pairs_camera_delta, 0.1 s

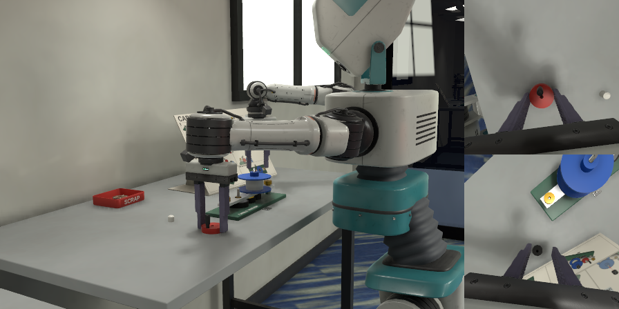R 89 35 1774, 2 99 15, -98 5 -21, 50. L -50 183 1312, 2 99 16, -86 -7 51, 57. Base. Camera 394, -2 -99 -15

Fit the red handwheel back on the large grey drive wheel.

R: position x=+3 y=+29 z=+30 rotation rx=-0.2 ry=-8.4 rz=-1.3 | L: position x=+0 y=+0 z=+0 grip=-10
